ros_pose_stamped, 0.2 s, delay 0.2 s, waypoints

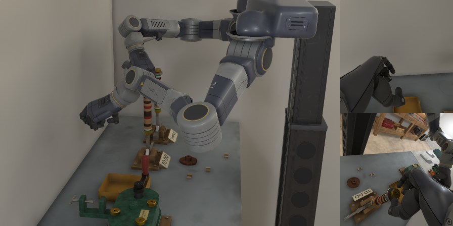R 425 -114 291, -1 0 -100, -56 83 1, 16, tips 17 25 107, 17 69 107, 6 44 74, -10 40 66, -22 39 59. L 523 153 253, 14 -48 -86, -96 -28 0, 24, tips 16 -19 106, 17 -74 108, 7 -43 74, -10 -40 66, -21 -39 59. Base. Camera 130 1460 782, 13 -93 -34, -99 -14 1
right_pose: {position: {x: 0.4253, y: -0.1143, z: 0.2913}, orientation: {x: 0.293, y: -0.956, z: -0.003, w: 0.004}}
right_gripper: {position: 0.0162}
right_thumb: {thumb_x: 0.0172, thumb_y: 0.0250, thumb_z: 0.1065}
right_index: {index_x: 0.0174, index_y: 0.0687, index_z: 0.1075}
right_middle: {middle_x: 0.0062, middle_y: 0.0435, middle_z: 0.0739}
right_ring: {ring_x: -0.0095, ring_y: 0.0404, ring_z: 0.0659}
right_little: {little_x: -0.0215, little_y: 0.0395, little_z: 0.0594}
left_pose: {position: {x: 0.5233, y: 0.1531, z: 0.2527}, orientation: {x: 0.773, y: -0.577, z: 0.210, w: 0.157}}
left_gripper: {position: 0.0241}
left_thumb: {thumb_x: 0.0162, thumb_y: -0.0195, thumb_z: 0.1062}
left_index: {index_x: 0.0168, index_y: -0.0738, index_z: 0.1080}
left_middle: {middle_x: 0.0066, middle_y: -0.0432, middle_z: 0.0741}
left_ring: {ring_x: -0.0097, ring_y: -0.0401, ring_z: 0.0662}
left_little: {little_x: -0.0211, little_y: -0.0392, little_z: 0.0595}
base: {forward: 0.0000, left: 0.0000, turn_left: 0.000}

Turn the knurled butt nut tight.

right_pose: {position: {x: 0.4240, y: -0.1143, z: 0.2916}, orientation: {x: 0.288, y: -0.958, z: 0.000, w: 0.003}}
right_gripper: {position: 0.0138}
right_thumb: {thumb_x: 0.0170, thumb_y: 0.0252, thumb_z: 0.1064}
right_index: {index_x: 0.0174, index_y: 0.0637, index_z: 0.1075}
right_middle: {middle_x: 0.0062, middle_y: 0.0435, middle_z: 0.0740}
right_ring: {ring_x: -0.0095, ring_y: 0.0404, ring_z: 0.0661}
right_little: {little_x: -0.0214, little_y: 0.0395, little_z: 0.0595}
left_pose: {position: {x: 0.5231, y: 0.1530, z: 0.2527}, orientation: {x: 0.777, y: -0.572, z: 0.211, w: 0.155}}
left_gripper: {position: 0.0244}
left_thumb: {thumb_x: 0.0167, thumb_y: -0.0197, thumb_z: 0.1063}
left_index: {index_x: 0.0167, index_y: -0.0745, index_z: 0.1079}
left_middle: {middle_x: 0.0066, middle_y: -0.0432, middle_z: 0.0743}
left_ring: {ring_x: -0.0098, ring_y: -0.0409, ring_z: 0.0655}
left_little: {little_x: -0.0212, little_y: -0.0388, little_z: 0.0597}
base: {forward: 0.0000, left: 0.0009, turn_left: 0.000}
